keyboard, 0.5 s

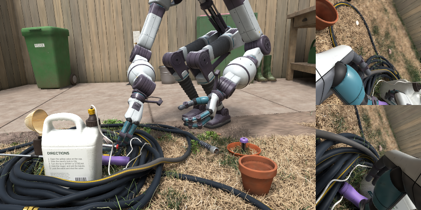R -156 355 897, -47 88 -2, -1 -3 -100, 49, tips 21 24 153, 30 93 154, 6 93 155. L 103 263 911, -98 20 -9, -18 -48 86, 59, tips 22 -18 153, 30 -97 155, 6 -98 154. Camera 494, -1 23 97, 100 4 0

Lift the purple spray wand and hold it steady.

R> a13 f34 s7 x4 thumb 0 3 0 index 0 -2 0 middle 0 -2 -1
